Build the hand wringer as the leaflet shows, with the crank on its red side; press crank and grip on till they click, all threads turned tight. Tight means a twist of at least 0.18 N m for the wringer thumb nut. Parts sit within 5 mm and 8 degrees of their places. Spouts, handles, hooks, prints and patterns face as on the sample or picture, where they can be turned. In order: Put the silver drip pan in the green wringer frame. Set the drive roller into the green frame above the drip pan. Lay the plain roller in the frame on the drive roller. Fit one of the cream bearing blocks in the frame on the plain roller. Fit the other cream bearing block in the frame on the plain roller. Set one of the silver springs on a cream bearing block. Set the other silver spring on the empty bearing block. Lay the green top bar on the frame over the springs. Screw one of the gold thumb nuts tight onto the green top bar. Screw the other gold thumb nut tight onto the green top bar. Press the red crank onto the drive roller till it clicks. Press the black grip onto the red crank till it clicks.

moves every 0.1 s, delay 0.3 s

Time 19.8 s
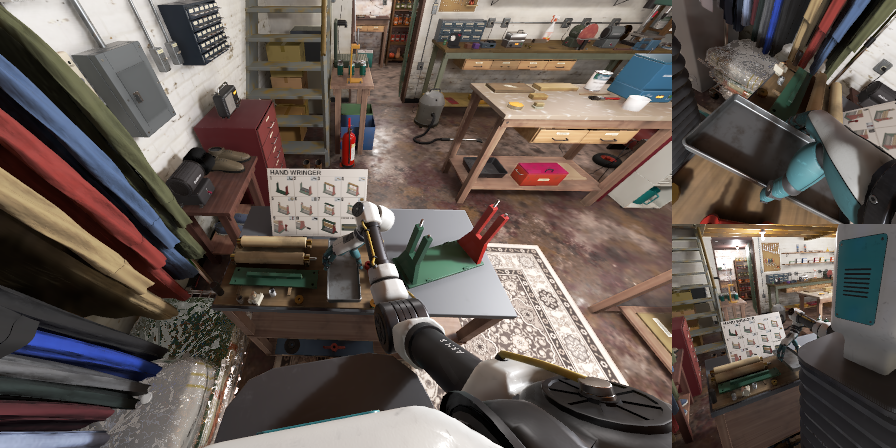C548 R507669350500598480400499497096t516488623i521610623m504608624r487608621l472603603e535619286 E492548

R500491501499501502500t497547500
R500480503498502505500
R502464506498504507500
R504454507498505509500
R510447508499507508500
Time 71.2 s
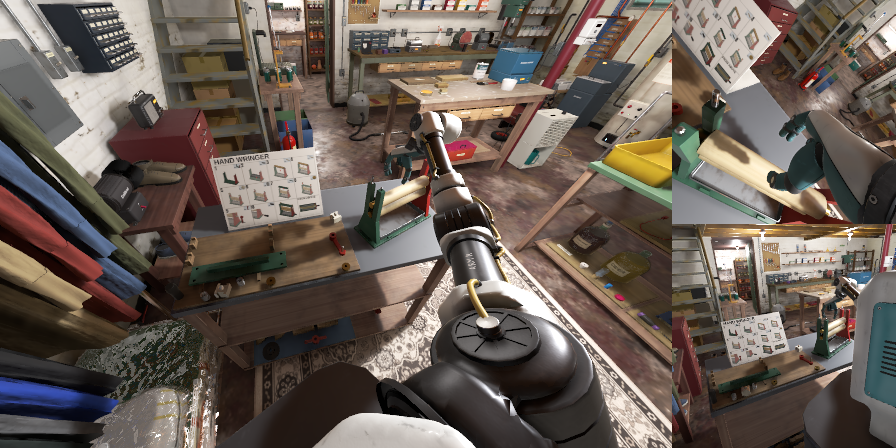C545 R555610420498600496441503581057t515510624i524583626m507583625r490540565l479539559e565581326 E465543

R440505489499486504500
R441508487499487503500
R442510484498487502500
R443512480497487501500
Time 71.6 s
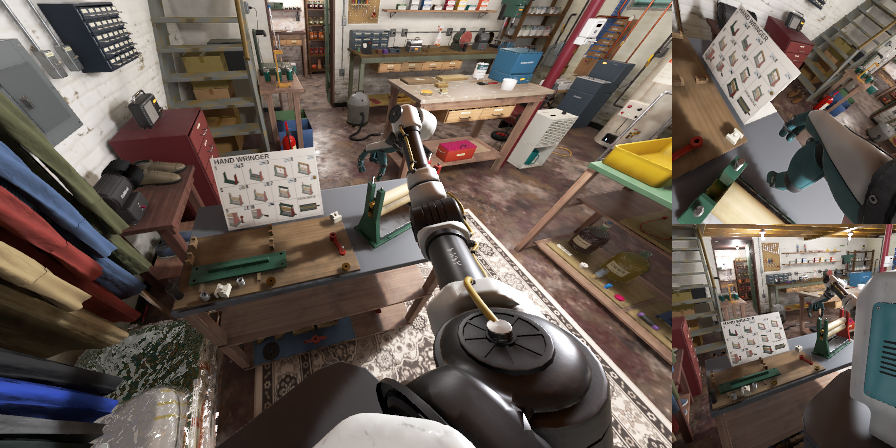C545 R529607419488599494426496567057t515510625i524583626m507583625r490540566l479539559e553581330 E465543

R443514478497488501500
R444515476497488501500
R446515475497489501500
R447515472496489500500
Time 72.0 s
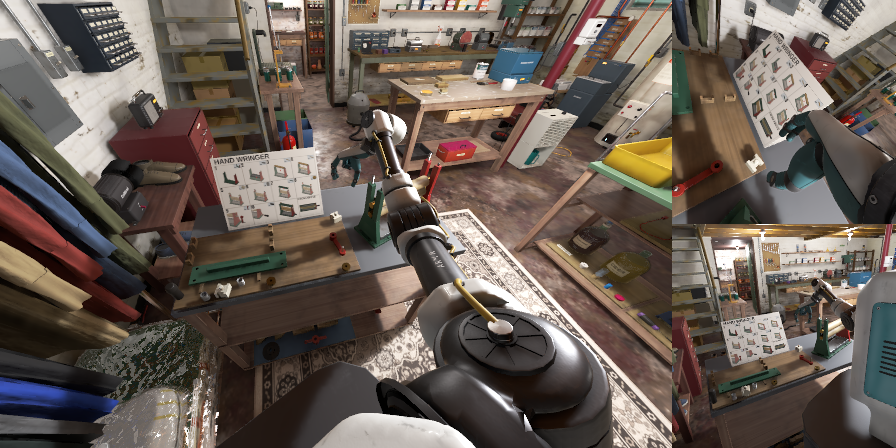C545 R507610412487599489415495553057t515510625i524583626m507583625r490540566l479539559e542585331 E465543

R450516469496490499500
R451516467496490498500
R452516465495491498500
R452516464495491498500
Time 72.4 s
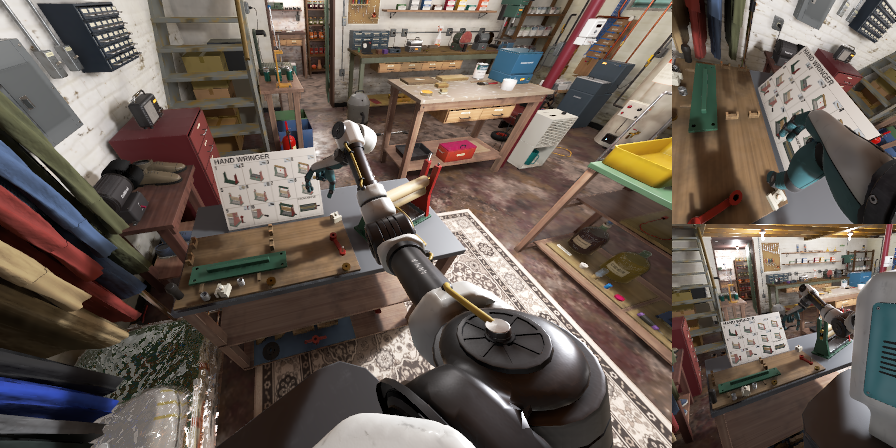C545 R486616401489598482408497539057t515510625i524583626m507583625r490540566l479539559e530591328 E465543

R454516462495490498500
R455515460496490497500
R457514458496489498500
R457514458497488500500
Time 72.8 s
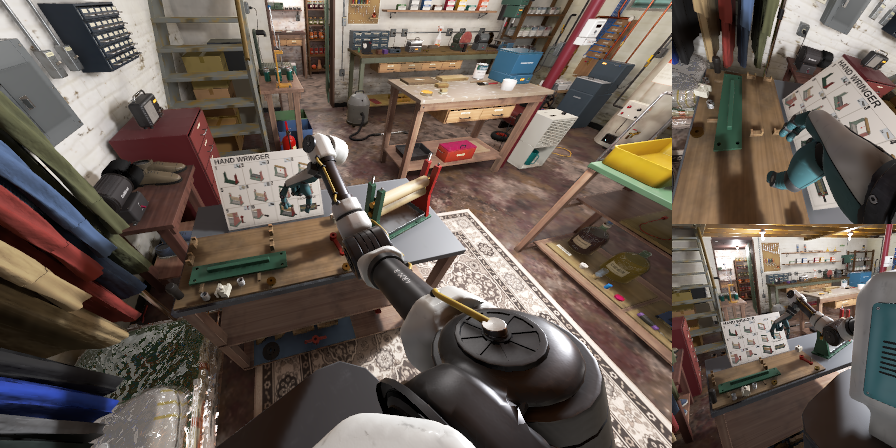C545 R470621389493597476404501529057t515510625i524583626m507583625r490540566l479539559e519597323 E465543

R458515459498487502500
R457515460498486505500
R457516460497486506500
R457519461495488507500
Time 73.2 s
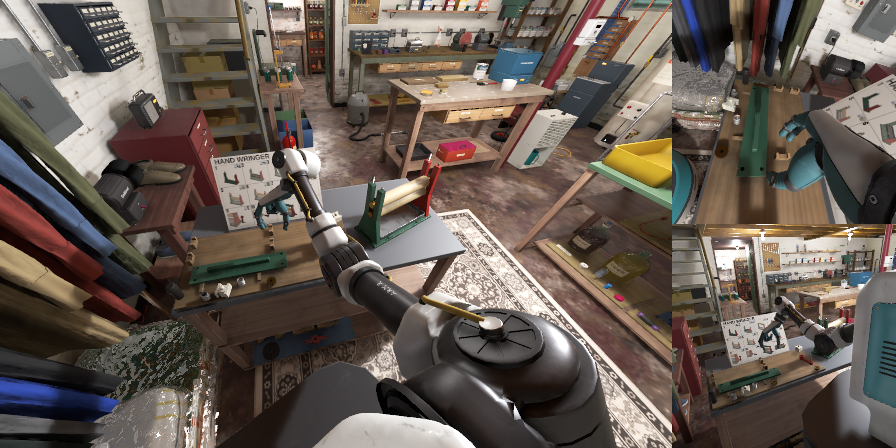C545 R453626372500596471401504514057t515510625i524583626m507583625r490540566l479539559e507602315 E465543

R458521460493492505500
R460522461491496503500
R462523461490500500500
R466524462489503496500
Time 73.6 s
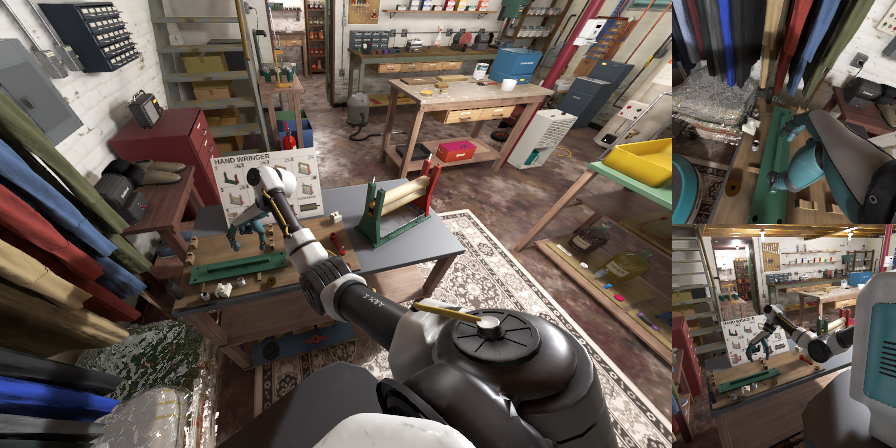C545 R435633354498594465400496494057t515510625i524583626m507583625r490540566l479539559e497604307 E465543

R472521467490504494500
R479516476492504495500
R487510486495502497500
R494505494498501499500
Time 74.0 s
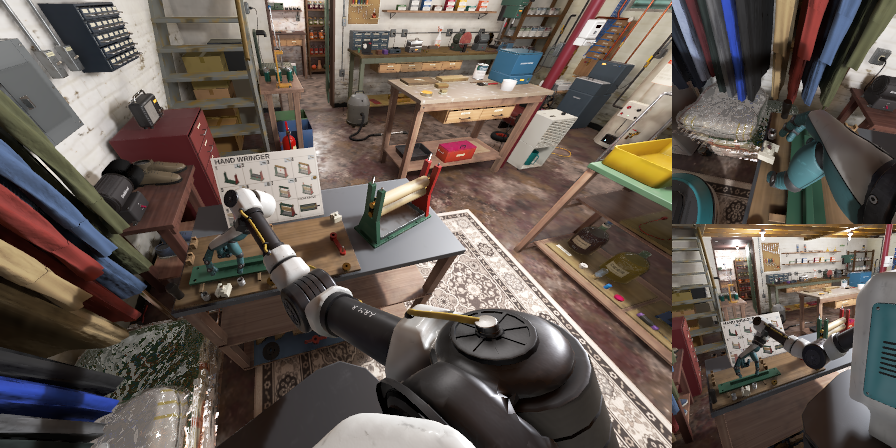C545 R421642337500588453400497495057t515510625i524583626m507583625r490540566l479539559e489605299 E465543

hold
hold
hold
hold
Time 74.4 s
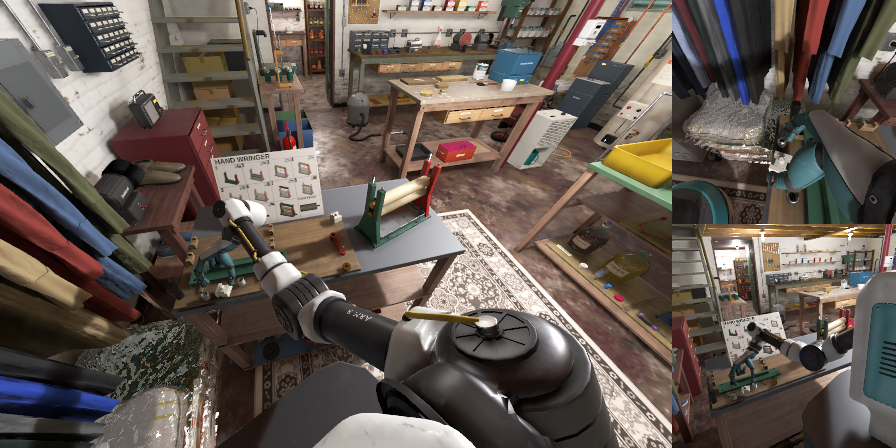C545 R417644332502585448400500497057t515510625i524583626m507583625r490540566l479539559e486604296 E465543

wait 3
R498502501
R498503503
R498504503
R498503503
hold
hold
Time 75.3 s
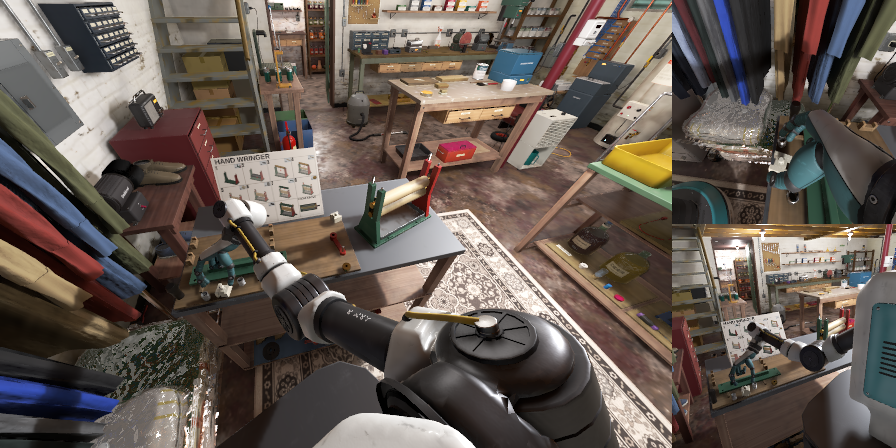C545 R417645332501585448400500498057t515510625i524583626m507583625r490540566l479539559e486604296 E465543

hold
R499508500t500504500i500495500m500495500
R499513500499500500500
R499517500t500504500m500495500
R498517501t500503500i500498500
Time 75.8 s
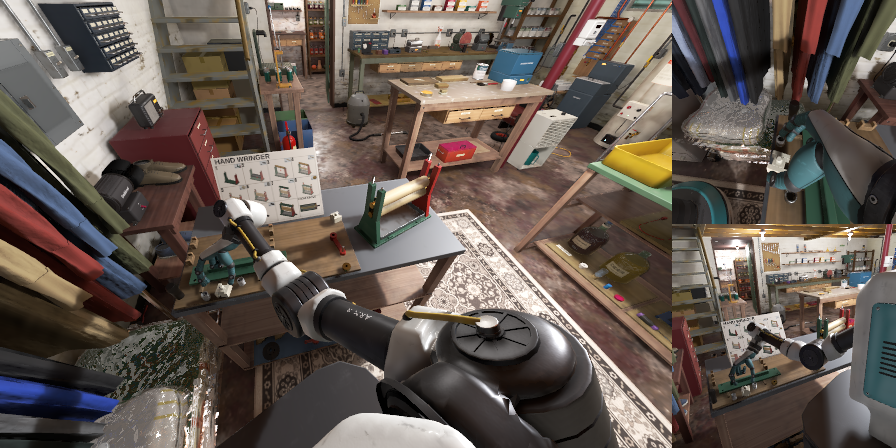C545 R417645333501585448400500498057t515510625i524583626m507583625r490540566l479539559e486604297 E465543

R498518501t501517497i499491499m499492498r500500498l500501498
R498517501t500506499i500496499m500497499r499500500l500501500
R498515500t499498500i500502500m500502500r500500501l500500501
R498512500t499491501
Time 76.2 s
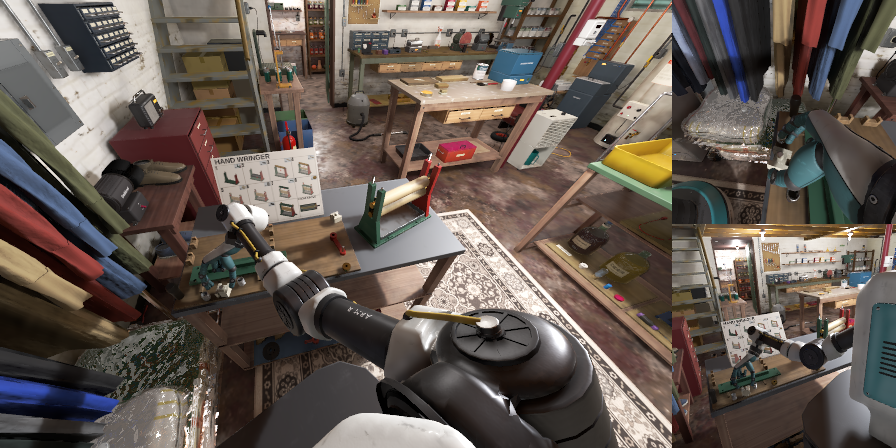C545 R417650332501585447400500498048t515515625i524578626m507577625r490540566l479539559e486604298 E465543

R498508500m500503501
R499504501t500498500
hold
hold
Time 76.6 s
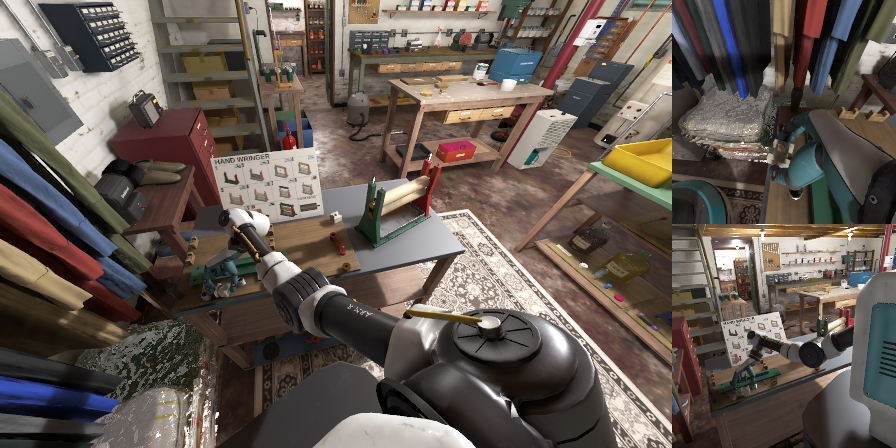C545 R417655332501585447400500498043t515518624i524576625m506576625r490540566l479539560e486603299 E465543

hold
Rt500505500i500495500m500495500
hold
Rt500505500i500495500m500495500
Rt500504500i500495500m500495500
